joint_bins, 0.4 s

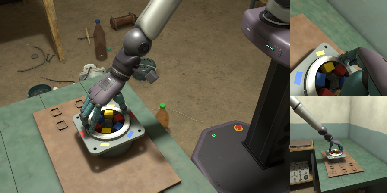R joints 1 56 11 81 -3 6 -11, 698 108 101, 4 0 -100, 96 29 4, 96, tips 15 -13 122, 21 103 125, 4 102 124, -12 105 122, -28 103 103. Torso joints 721. Camera 815 729 736, -26 -70 -66, -94 35 0

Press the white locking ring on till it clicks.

128 121 128 132 128 123 129 255 129 129 128 128 128 128 127 131 128 128 128 128 128 128 128 128
